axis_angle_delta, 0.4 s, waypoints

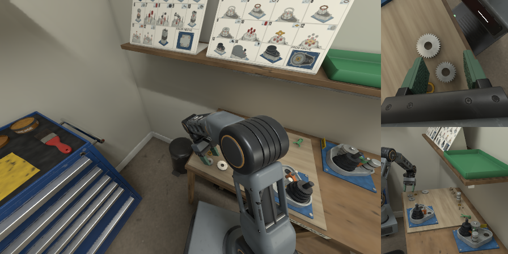R 345 181 872, -34 -61 -72, -87 49 0, 57. Base. Camera 18 189 1408, 67 19 -72, 28 -96 0

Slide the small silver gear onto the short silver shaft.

position: 0.1 0.4 -0.1; rotation: -0.31 0.13 0.94 2.1
base: 0.0 0.0 0.0
